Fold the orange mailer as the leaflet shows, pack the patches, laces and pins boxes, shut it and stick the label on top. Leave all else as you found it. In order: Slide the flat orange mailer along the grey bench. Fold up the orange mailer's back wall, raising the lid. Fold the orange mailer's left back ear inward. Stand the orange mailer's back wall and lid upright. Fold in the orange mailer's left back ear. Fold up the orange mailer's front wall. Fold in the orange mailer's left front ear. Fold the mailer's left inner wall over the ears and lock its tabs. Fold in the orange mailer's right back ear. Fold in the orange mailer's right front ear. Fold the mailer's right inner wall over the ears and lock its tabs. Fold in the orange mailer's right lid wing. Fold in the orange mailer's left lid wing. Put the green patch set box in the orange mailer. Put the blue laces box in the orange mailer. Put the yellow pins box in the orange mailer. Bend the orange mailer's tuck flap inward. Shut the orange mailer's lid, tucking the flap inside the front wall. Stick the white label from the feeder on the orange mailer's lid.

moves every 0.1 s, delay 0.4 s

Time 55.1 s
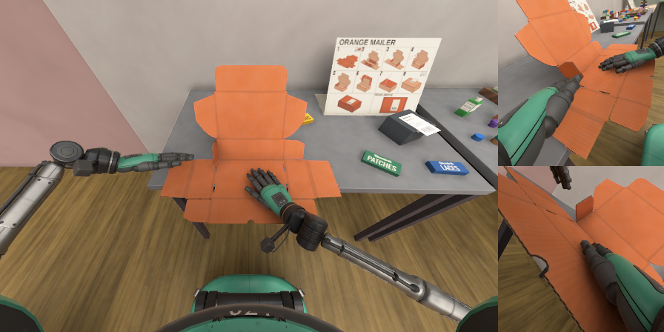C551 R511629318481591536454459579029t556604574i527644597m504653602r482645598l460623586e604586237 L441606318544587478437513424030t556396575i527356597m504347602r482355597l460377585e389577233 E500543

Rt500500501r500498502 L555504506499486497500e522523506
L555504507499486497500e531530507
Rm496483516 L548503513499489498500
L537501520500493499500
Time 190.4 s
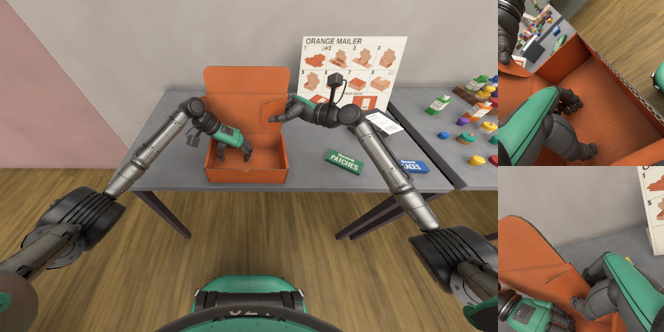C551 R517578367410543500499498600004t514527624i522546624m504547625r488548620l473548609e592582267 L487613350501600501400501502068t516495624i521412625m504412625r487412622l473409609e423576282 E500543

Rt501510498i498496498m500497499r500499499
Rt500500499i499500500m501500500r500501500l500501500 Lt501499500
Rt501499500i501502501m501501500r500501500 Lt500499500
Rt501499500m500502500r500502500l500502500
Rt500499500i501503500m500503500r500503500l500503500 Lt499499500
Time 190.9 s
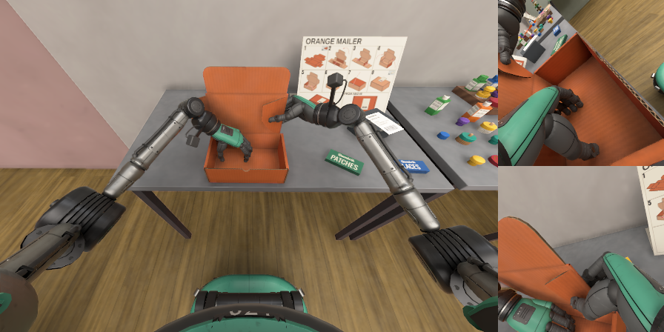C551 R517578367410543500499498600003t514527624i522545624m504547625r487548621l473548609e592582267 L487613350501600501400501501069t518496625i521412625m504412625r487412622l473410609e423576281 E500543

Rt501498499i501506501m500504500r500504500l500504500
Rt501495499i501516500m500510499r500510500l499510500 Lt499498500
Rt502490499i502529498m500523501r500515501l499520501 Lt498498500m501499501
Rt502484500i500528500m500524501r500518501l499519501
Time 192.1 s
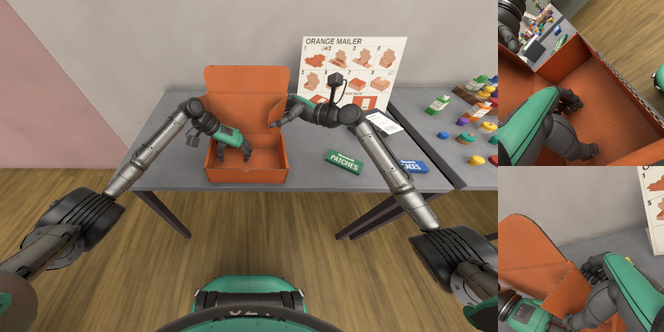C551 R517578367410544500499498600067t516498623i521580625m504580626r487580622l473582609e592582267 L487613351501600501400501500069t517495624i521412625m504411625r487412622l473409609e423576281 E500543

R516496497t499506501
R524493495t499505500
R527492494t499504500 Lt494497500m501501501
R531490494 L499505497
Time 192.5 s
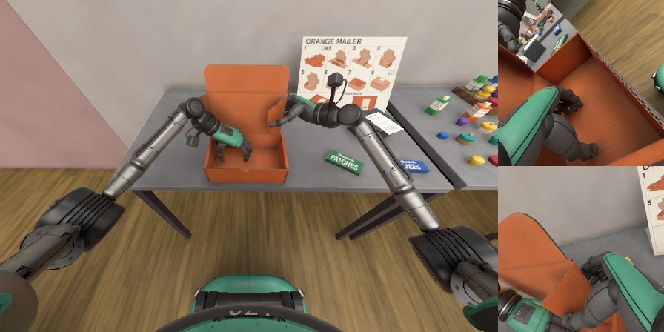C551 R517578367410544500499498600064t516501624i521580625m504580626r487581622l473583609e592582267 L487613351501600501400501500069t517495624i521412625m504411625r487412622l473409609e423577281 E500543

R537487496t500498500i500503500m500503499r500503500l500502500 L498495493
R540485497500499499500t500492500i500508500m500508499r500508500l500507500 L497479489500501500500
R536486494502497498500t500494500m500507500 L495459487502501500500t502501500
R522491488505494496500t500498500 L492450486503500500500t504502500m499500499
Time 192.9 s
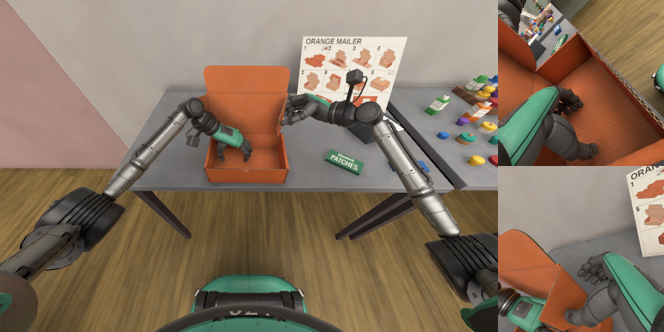C551 R527575364410544500499498600058t515507624i521580625m504580626r487581622l473583609e597581264 L487613350501600501400501500068t515494624i521412625m504411625r487412622l473409609e422577281 E500543

R506498482508490492500t500502500 L491450487503500500500t504501500i500502500m499501499r500501500l500501500
R494503479510487490500t500504500 L489461490501496498500r500505500l500505500
R489505478510486489500t500504500l500501500 L487474494497490495500t501495500i500504501m500501500
R488506478510486489500 L485486497493485492500t500497500m500503500r500502500
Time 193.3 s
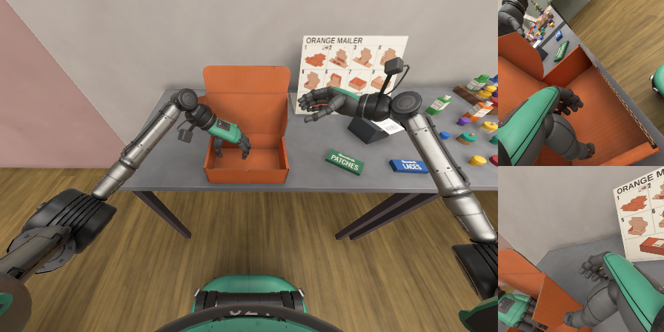C552 R541570362411545499498497600071t515501624i521587625m504587625r487587622l473590609e603577259 L486604346501600502400501501066t511492624i521412625m505412626r487412622l473410609e419576279 E500543

R489505478510487489500 L485492499492484491500m500501500r500501500
R489505477510487490500 L485495499492484491500t500494500i500505500m500502500
R488505477510486490500 L485496499493484491500t500499500i500499500m500501500
R488505477510486489500 L484497499493483491500t500495500i500502500m500503500
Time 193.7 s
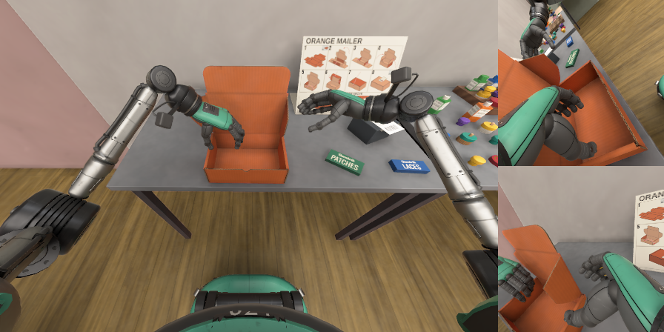C552 R541571353419558491478485596068t515505624i521588625m504588625r487589622l473591609e606577257 L480587342505600502400505492062t515491624i521415625m504413625r487416622l473414609e413573278 E500543

R489505477510486489500 L484496499493483491500t500502500i500499500m500502500
R489506477510486489500 L484496499493484491500
R488505477510487490500 L485496499493484491500
R486506481510487490500 L485497499493484491500
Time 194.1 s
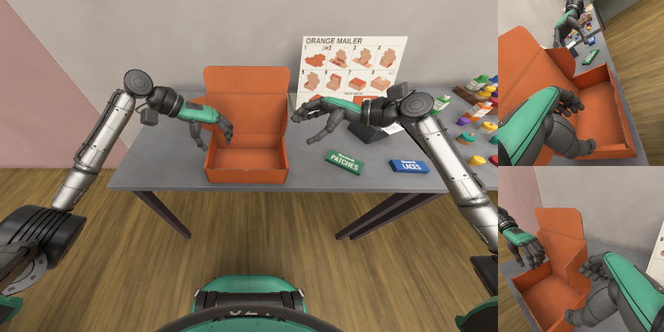C552 R537573344429569487461476589067t515505624i521588625m504588625r487589622l473591609e607576255 L475585342517598495405515471056t515488624i521418626m504415625r487416622l473415609e408576272 E500543

R484506486511486490500 L485496499493484491500
R481506492511486489500 L484496499493484491500
R479507498510487489500 L484496499493483491500
R478507502510487490500 L485497498493483491500
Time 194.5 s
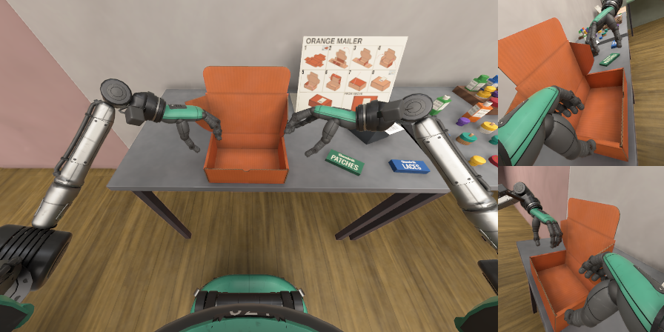C552 R533576335444581486441472575067t515505624i521588625m504588625r487589622l473591609e609575254 L469583341531595491418522448057t515489624i521418626m504417625r487416622l473415609e404578265 E500543

R477508503510486490500 L485497498493484491500
R477508504510486489500 L485496498493484491500
R477508504511487489500 L485496498493484491500
R477508504511487490500 L484497498493484491500
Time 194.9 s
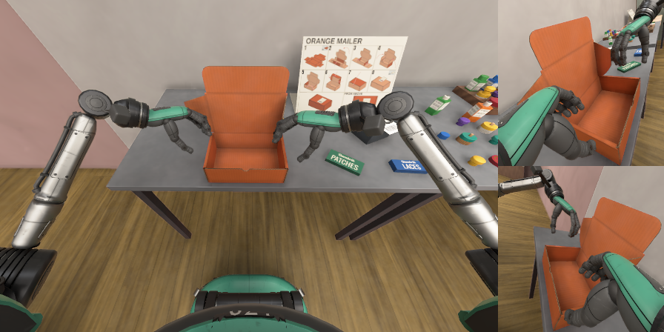C552 R525580331461592491422472556067t515505624i521588625m504588625r487589622l473591609e607575258 L463581341547588492439526425057t515489624i521417626m504417625r487416622l473415609e400581257 E500543

R477508503511487490500 L485496498493484491500
R477508503511487489500 L485496498493484491500
R477508503511487489500 L485496498493484491500
R478509503510487490500 L485497497493484491500
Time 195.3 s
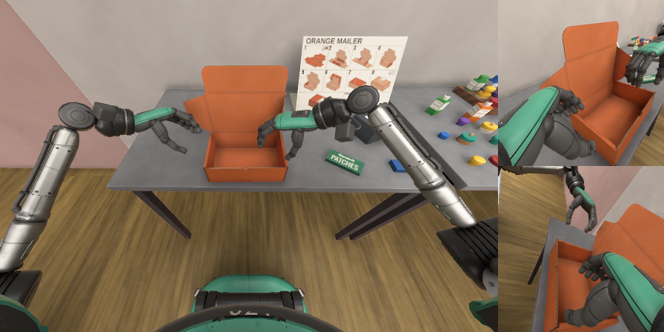C552 R516583333476597499409478535067t515505624i521588625m504588625r487589622l473591609e600575267 L457580340560580496461524411057t515489624i521417626m504417625r487416622l473415609e398583248 E500543

R478510503510487490500 L486497497492483491500
R482515502508489491500 L486496497493483491500
R487522501505492494500 L486496498493484491500
R493531501502496497500 L486496497493484491500
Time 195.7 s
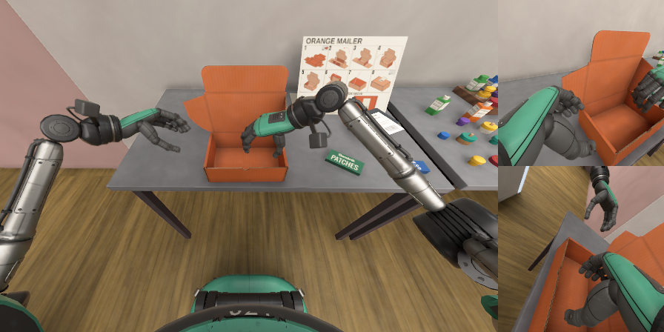C552 R507587335490599511402489514067t515505624i521588625m504588625r487589622l473591609e593574275 L451578339570572503486518403057t515489624i521417626m504417625r487416622l473415609e397584240 E500543

R497538501499498499500 L487496497493484491500
R499538501496500500500 L490497498495488493500
R500535501492500500500 L494498499497493496500
R500526502489500500500 L498499500
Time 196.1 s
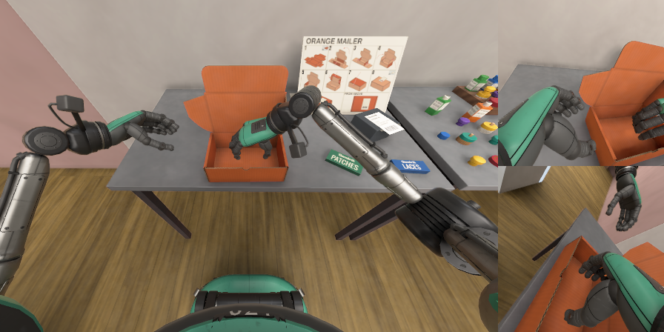C552 R501594336499598520400499500067t515505624i521588625m504588625r487589622l473591609e587574280 L445576339577563514511508401057t515489624i521417626m504417625r487416622l473415609e399586233 E500543

R500517502488500500500
R500511501490500501500
R501511500
R501510499
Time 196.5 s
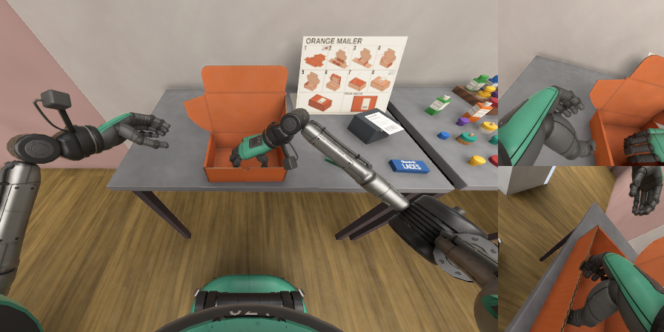C552 R500609336500599512400500499067t515505624i521588625m504588625r487589622l473591609e585577278 L441575338579557522527500404057t515489624i521417626m504417625r487416622l473415609e400588229 E500543

Rm501501500
hold
R502510500
Rm501502501
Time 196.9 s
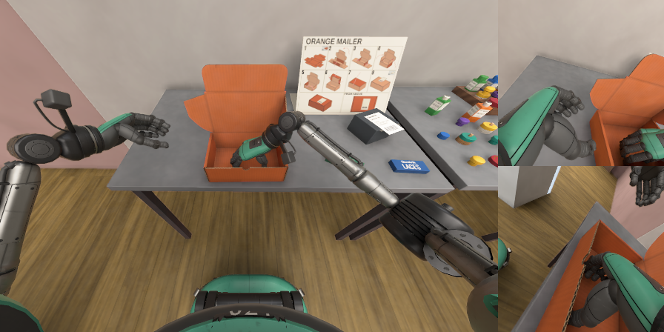C551 R500613337499600501400499499068t515505624i521588625m503587625r487589622l473591609e581578280 L441575338579557522526500404057t515489624i521417626m504417625r487416622l473415609e400588229 E500543

Rt500502501
hold
L500500502
Ri501500500m500502501
L500500502
hold
Rm500503501 L501500502
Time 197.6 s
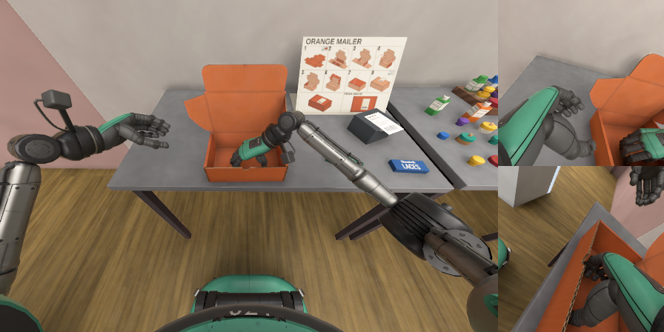C551 R500612337499600502400499499068t515505625i521588625m504588625r487589622l473591609e581578280 L441575338579557522526500404057t515489624i521417626m504417625r487416622l473415609e400588229 E500543

L501501507500501499500
Ri499500501 L501503527500506498500
L502505547501510496500
R501511500499500500500 L502507559502512495500
Ri500501500m500501501 L503508561502513495500e516492563
Rt500508500i500498500m500498500 L503507561502513495500e522488565
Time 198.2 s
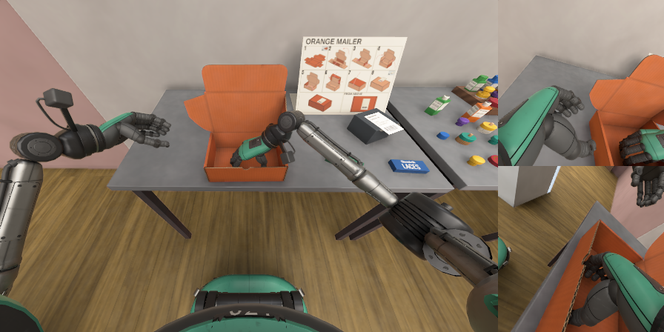C551 R500612337499600502400499499068t515505625i522588625m504588625r487589622l473591609e581578280 L441575340580557521525500403057t515489624i521417626m504417625r487417622l473415609e400588231 E500543

Rt501515500i500494500m500496500 L504507559502512495500
Rt501519499i499492500m500495500 L504507554502511496500
Rt501517499i499493500m500496500 L506506548502511496500
Rt501514499 L515505534502508497500
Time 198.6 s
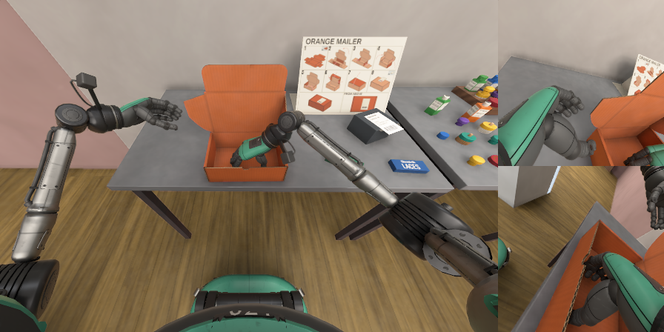C551 R500612337499600502400499499068t515505625i521588626m504588625r487589622l473591609e581578280 L443577362586550506506502400057t515489624i521417626m504417625r487417622l473415609e402585253 E500543

Rt500506500i500496500m500501500 L525503518501504499500
R502511499t500501500i500498500m500502500 L527503501501501500500
Rt500498500i500499500 L523501488502500500500
Rt500496500m500502500 L514502475503500500500
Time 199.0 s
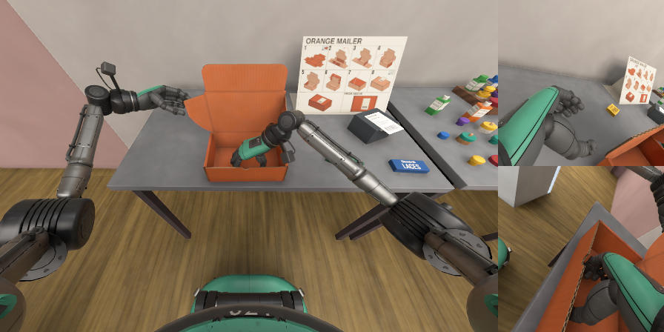C551 R500612337499600501400499499058t515512624i521586626m504584625r487589622l473591609e581578280 L446579382590544492489505401057t515489624i521417626m504417625r487417622l473415609e412574278 E500543

Ri500501500m500502500 L505502466503500500500
Rt500495501i500501500m500502500 L506501463
L515499465
Rt500495500 L527496475499500500500
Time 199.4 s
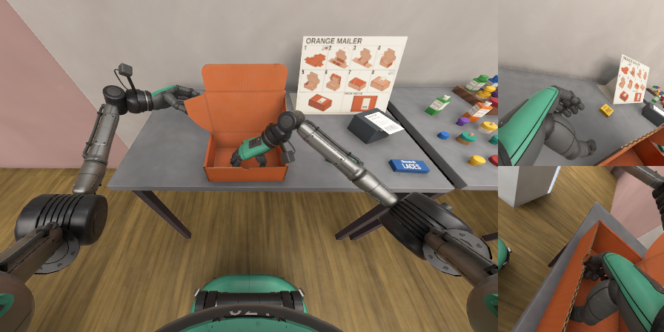C552 R500612337499600501400499499057t515513624i521586626m504585625r487589622l473591609e581578280 L456580381589544492487507401057t515489624i521417626m504417625r487417622l473415609e417575280 E500543

Rt500494500i500502500 L536494488497500500500t502501500m500501500r500501500l500503500
L537495499496500499500t502496500i500504500m500505500r500505500l500507500
Rm500501500 L533497506t502496500
L522499507499499500500t502495501i500505500m500505500r500505500l500506500
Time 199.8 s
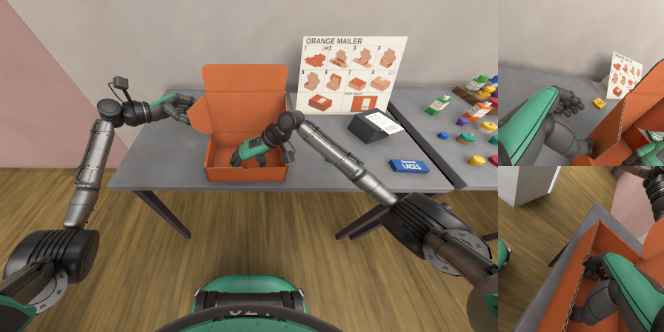C552 R500612337499600501400499499058t515512624i521585626m504587625r487589622l473591609e581578280 L460580366589545493488509401053t513485624i521417626m504417625r487417622l473415609e414585266 E500543

L511500505499498500500t503501501i500505500m500505500r500505500l500506500
L505501503499497500500t503501500i500506500m500505500r500505500l500506500
L503501502499497500500i500506500m500505500r500505500l500506500
L503501502499497500500i500506500m500505500r500505500l500506500
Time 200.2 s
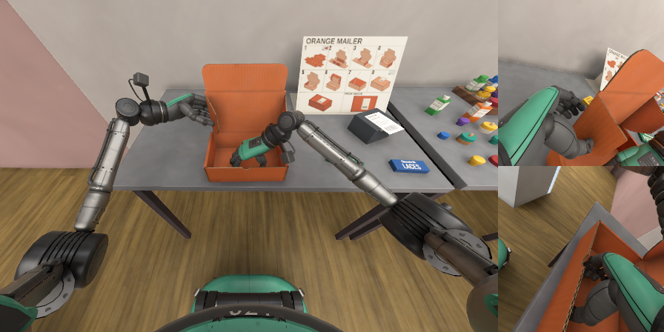C552 R500612337499600501400499499059t515512624i521585625m504587625r487589622l473591609e581578280 L473578366589544492488506401049t512485624i521421626m504421625r487421622l473421609e416587266 E500543

L503501502499497500500t502499500i500507500m500505500r500505500l500505500
L503501502499497500500i500507500m500505500r500505500l500505500
L503501502498497500500i500507499m500505500r500505500l500504500
L503501502498497500500i500507499m500505500r500505500l500504500
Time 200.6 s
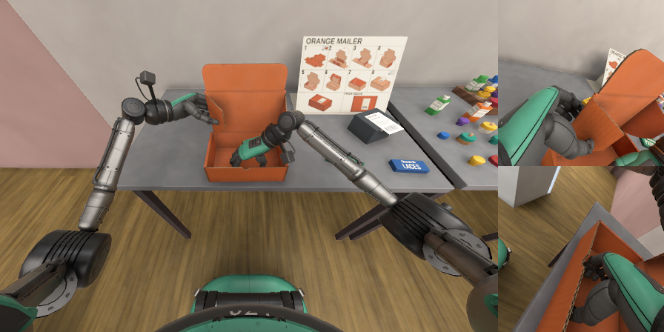C551 R500612337499600501400499499059t515512624i521585625m504587625r487589622l473591609e581578280 L475578367590544494491505400045t513487624i521427626m504427625r488426622l473428609e418587266 E500543

L503501502499497500500i500506500m500505500r500505500l500504500
L503501502499497500500m500505500r500505500l500504500
L503501502499497500500i500505500m500505500r500505500l500504500
L503501502499497500500i500506500m500505500r500505500l500504500
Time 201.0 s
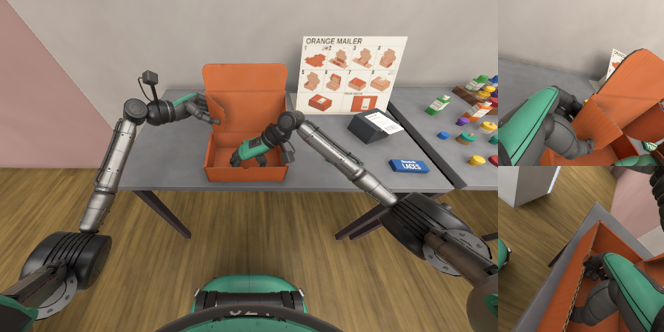C551 R500612337499600501400499499059t515512624i521585625m504587625r487589622l473591609e581578280 L475578367590544497496502400036t513487624i521437625m504434625r488434622l473435609e418587266 E500543

L503501502499497500500i500506500m500505500r500505500l500504500
Li500505500m500505500r500505500l500504500
Lm500506500r500505500l500504500
L501501502t502492500i500503499m500501500r500507500l500506500
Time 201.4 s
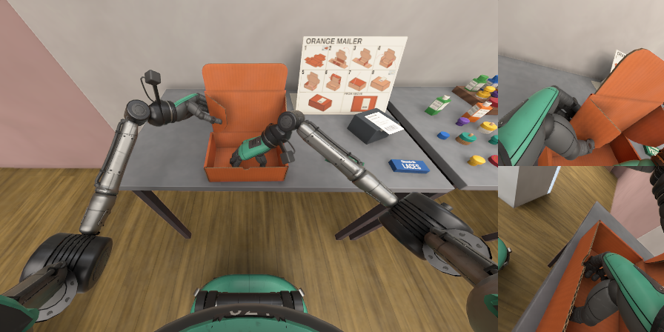C551 R500612337499600501400499499059t515512624i521585625m504587625r487589622l473591609e581578280 L476578367590544500500501400030t514487624i521444626m504441625r488440622l473440609e418588265 E500543

Lt502480498i499508497m500502498r500506500l500505500
Lt503471494i499512494m500504496r501504498
Lt503470492i499514493m500505497r501506497l500502500
Lt501482494i499514493r501507496
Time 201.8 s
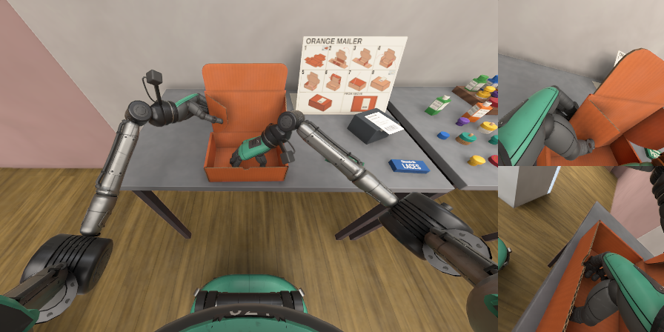C551 R500612337499600501400499499059t515512624i521585625m504587625r487589622l473591609e581578280 L477578367590544502502501400024t514487624i521448626m504447626r487447622l472446609e418588264 E500543

Lt501479494i498518492m501506499l501501500
Lm501507499l501502499
Lt502478493m501508498
L500501501t501476492m500508497
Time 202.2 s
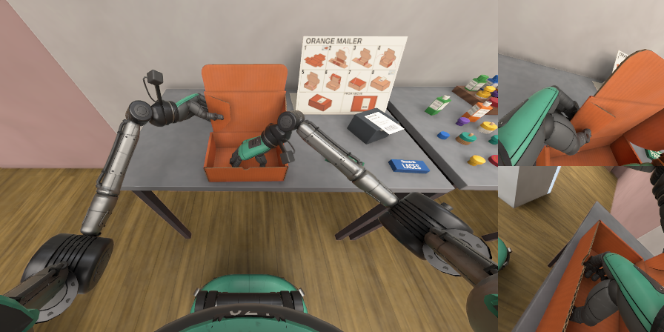C552 R500612337499600501400499499059t515512624i521586625m504588625r487589622l473591609e581578280 L477578368590544502502501400004t515470623i520452624m504450623r488450621l472450609e418588265 E500543

Lr502506497
hold
hold
hold
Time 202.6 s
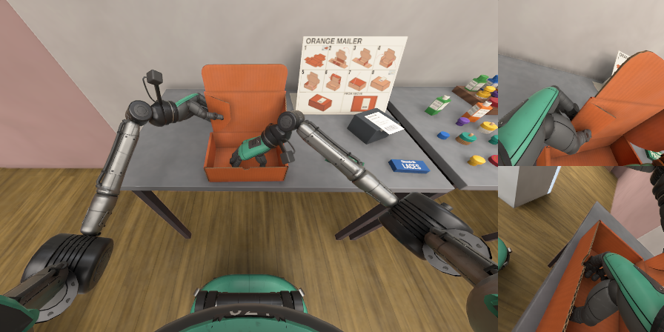C552 R500612337499600501400499499059t515512624i521585625m504588625r487589622l473591609e581578280 L477578368590544502502501400003t515471623i521454624m505452624r487452621l473451609e418588265 E500543

Lt500487497i499508497m501504498r500502499
L501501500t500499500i500499500m501500500r499500500
Lt500501500m500499500r500499500l500499500
Lt500501500i499499501m499498500r500498500l499498500
Lt500502500i500499501m499498500r500498500l500498500
Lt500502499i500499500m500498499r500498500l500497500
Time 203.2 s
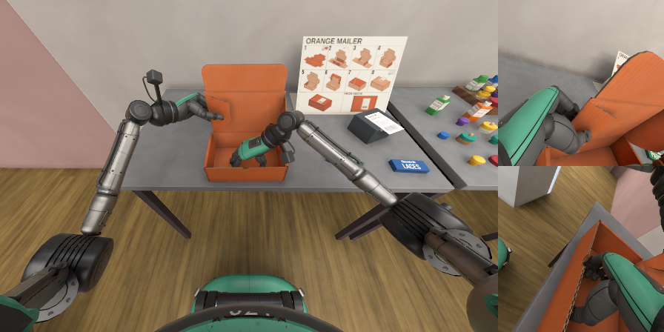C552 R500612337499600501400499499059t515512624i521585625m504588625r487589622l473591609e581578280 L477578368590544502502501400003t515472624i522454624m503453624r488452621l473451609e418588265 E500543

Lt501506500i501487500m500489500r500487500l500490500
L500501501t501511500i500477499m501477501r500482501l499482501
Lt501517500i499476500m501477501r500480500l500479501
Lt501520499i499480500m501486500r500482500l500480500
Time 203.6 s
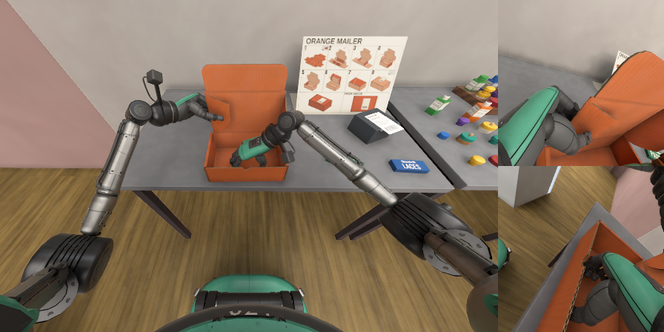C551 R500612337499600501400499499059t515512624i521585625m504588625r487589622l473591609e581578280 L477578368590544502502501400009t514475624i521451625m503450625r488449621l472449609e418588265 E500543

Lt501516499m500491500r500489500l500486500
Lt503509499i500495500r500494500l501492500
Lt502503500
Lt501499500
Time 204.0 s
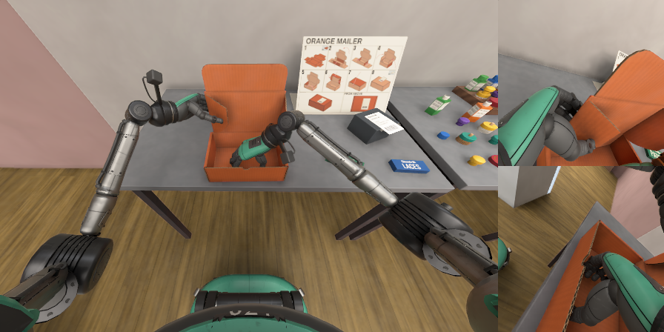C551 R500612337499600501400499499059t515512624i521585625m504588625r487589622l473591609e581578280 L477578368590544502502501400049t515491624i521427625m504426625r488428622l472428610e418588265 E500543

Lt501496501
Lt500494501
L496499500t500494501
L488497497t499494500
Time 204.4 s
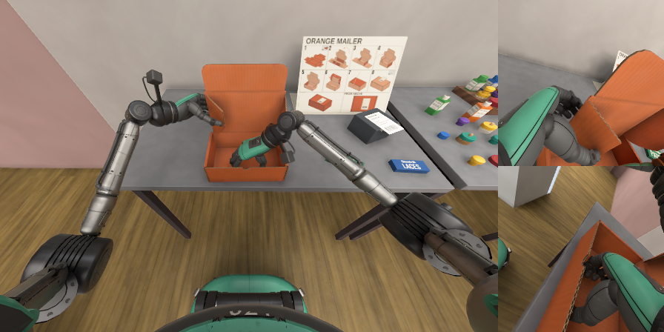C552 R500612337499600501400499499059t515512624i521585625m504588625r487589622l473591609e581578280 L477578368590544502502501400069t517503623i521420625m504420625r488420622l473417610e418588265 E500543

R502507501501500500500 L481495495t499494500
R500500502503499500500 L477493494t499495500
R500485502507499500500 L473491494t499496500
R499465501510499500500 L468489495t500499500
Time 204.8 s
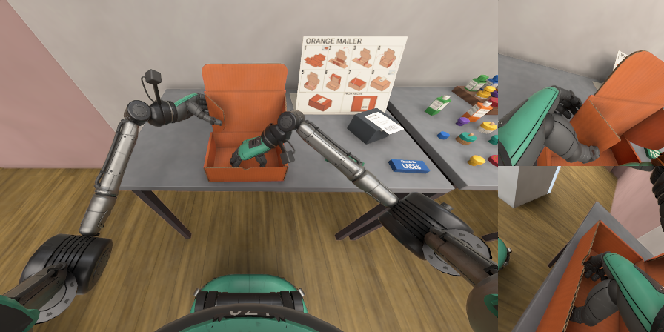C552 R500612337499600501400499499059t515512624i521586625m504588625r487589622l473591609e581578280 L475577367590544502502501400064t516498624i521420625m504420625r488420622l473417610e418588264 E500543

R500451498512499500500t500498500i500501500 L463486495
R503451496511500500500 L459484495t500499500
R509459495507504500500 L464487494502502502500t500497500
R516471493499511501500 L475491492507506506500t500496500
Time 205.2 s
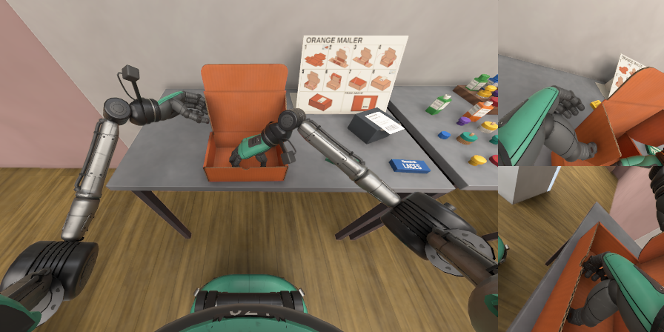C552 R500608337499600507400499498065t515507624i521587626m504588625r487589622l473591609e582577279 L465574364590544502502500400058t515493624i521420625m504420625r488420622l473417610e413587261 E500543

R522480491494515502500 L485496489511509510500t500496500
R526487490491517502500 L492499486513510511500t500496500
R528489489491517502500 L494501485513510511500
R528490489491517502500 L495501485512509511500
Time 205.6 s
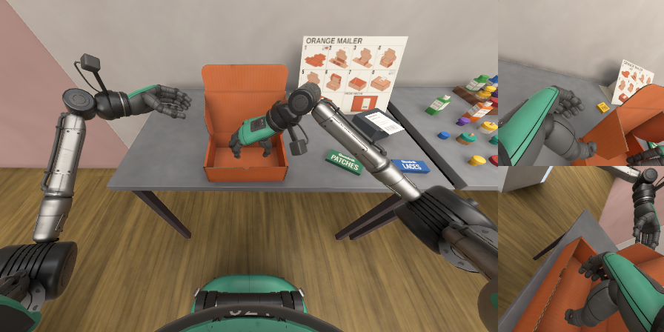C552 R502590336499598520400499501067t515506624i521588626m504588625r487589622l473591609e587573281 L450569362589546501500503400056t515491624i521420625m504420625r488419622l473417610e407584260 E500543

R525491490492515501500 L494501485512509511500
R520493493494512501500 L495501484512510511500
R512496496496508500500 L495501485512510511500
R505498498 L495501485512510511500
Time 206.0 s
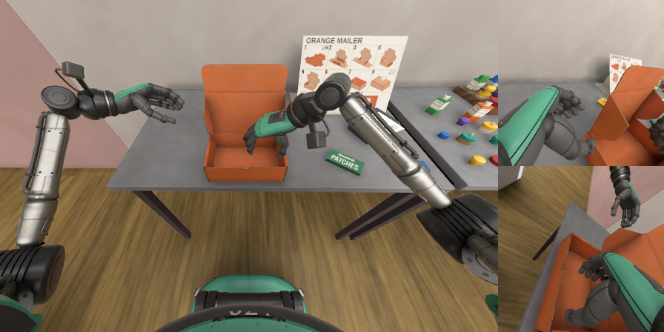C552 R513584332500600509403497525067t515506624i521588626m504588625r487589622l473591609e594572276 L446569356581559499485520403052t515487624i521420625m504420625r488419622l473417610e403583257 E500543

L495501485512510511500
R500500500500500500500 L495501484512510511500
L495501484512509511500
L495500484513509510500
